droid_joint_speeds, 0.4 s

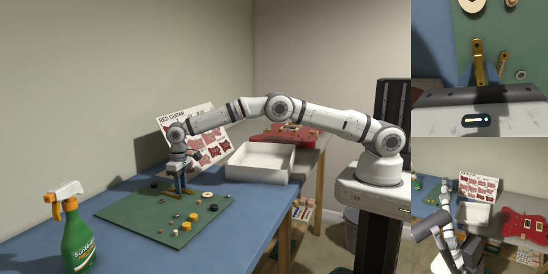R joints 50 65 43 0 72 24, 538 -569 26, 0 0 -100, 96 28 0, 28. Torso joints 513. Base. Camera 1204 181 501, -71 -65 -26, -66 75 -5

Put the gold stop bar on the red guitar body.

[0.00, 0.00, -0.01, 0.00, 0.00, 0.00, 0.87, 0.000, 0.000, 0.000, 0.000]
